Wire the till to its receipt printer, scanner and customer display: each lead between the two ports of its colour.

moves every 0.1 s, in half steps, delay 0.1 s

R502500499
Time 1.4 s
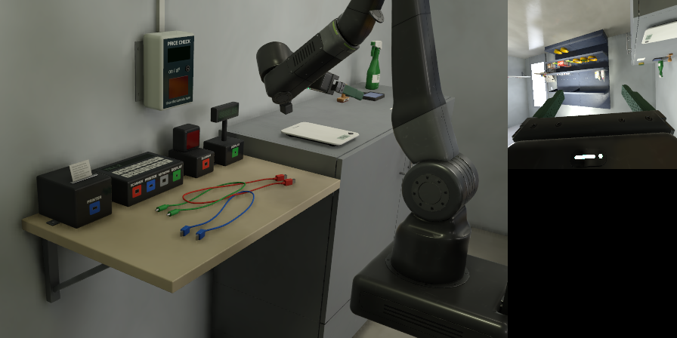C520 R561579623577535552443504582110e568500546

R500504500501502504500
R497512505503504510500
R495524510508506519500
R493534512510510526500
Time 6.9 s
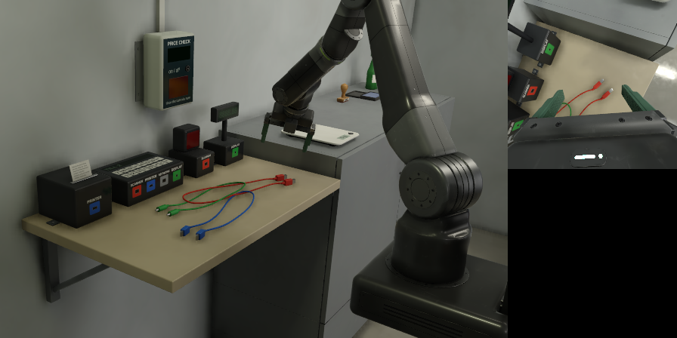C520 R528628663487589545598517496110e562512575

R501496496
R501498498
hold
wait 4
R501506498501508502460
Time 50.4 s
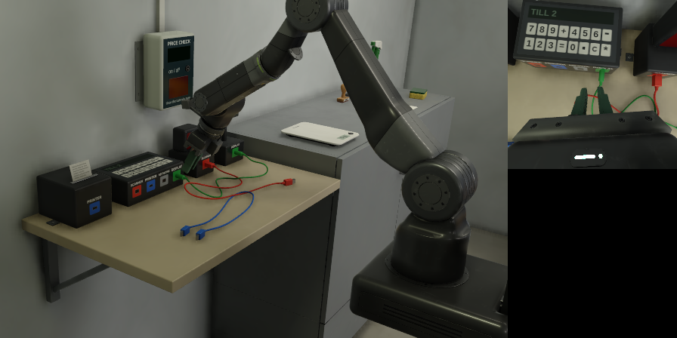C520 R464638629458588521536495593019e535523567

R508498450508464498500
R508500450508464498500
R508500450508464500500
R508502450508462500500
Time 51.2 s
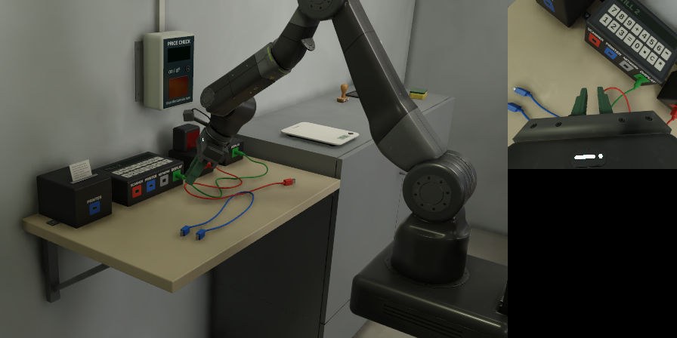C520 R467638607451587507481481596019e540517560

R508500450507464502500
R508500450507464504500
R508500450507462504500
R508500450507462504500
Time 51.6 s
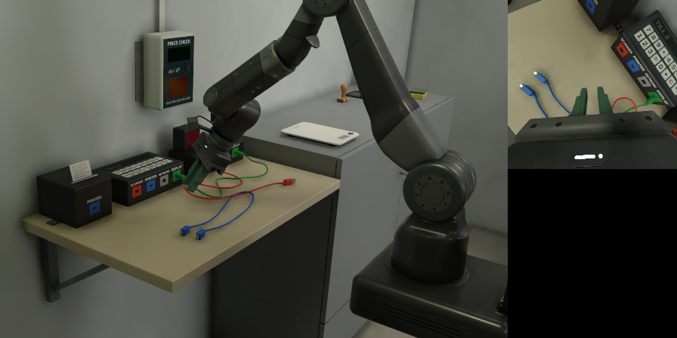C520 R468639596449586499456475586019e541515557

R508500450508464506500
R508500450506464507500
R510502449506464507500
R510504449506464507500
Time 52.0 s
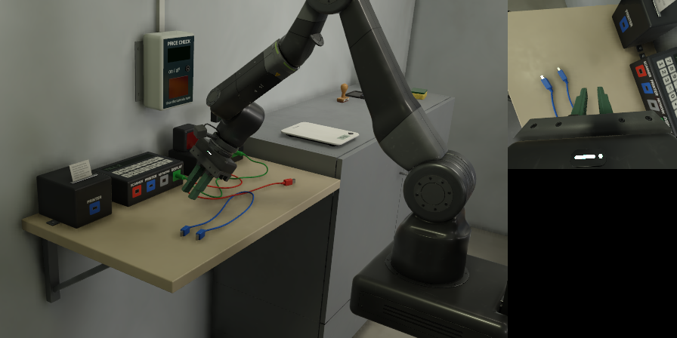C520 R469639585447584489435468569019e542513555

R510506449504462507500
R509508452504462507500
R507514454504466507500
R507522460502472506500
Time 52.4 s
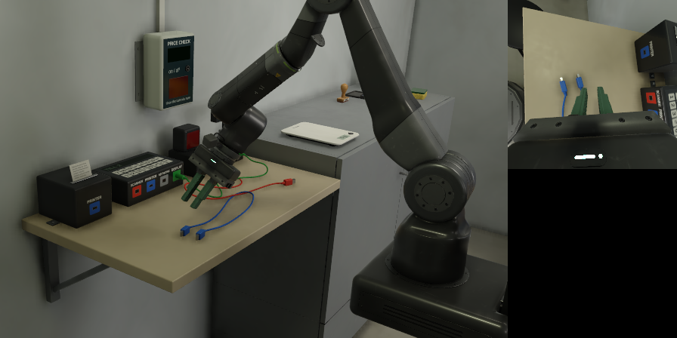C520 R471641574447582478421462547019e542514555

R507528469501476504500
R505522482501484504500
R504514493501492502500
R504506499
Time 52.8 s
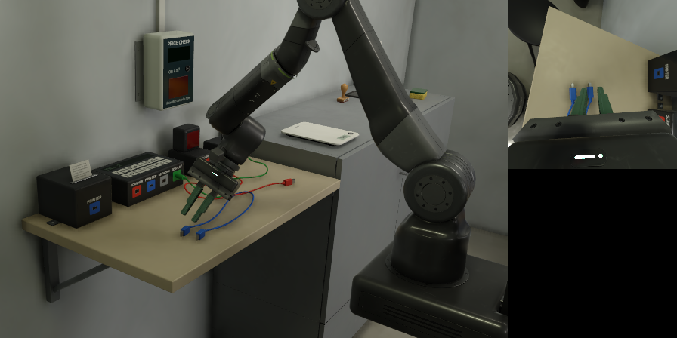C520 R471646567449581470415458532019e538516556

hold
hold
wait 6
R502518499501504502500
R501536502499508502500
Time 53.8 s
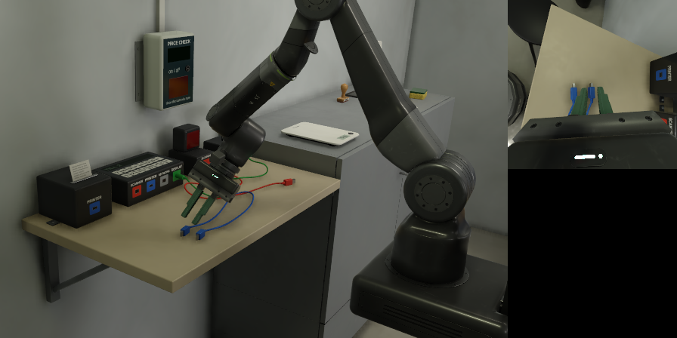C520 R472647567449581469415458531019e538517556

R501532502
R500516500
R498508501
R492506502
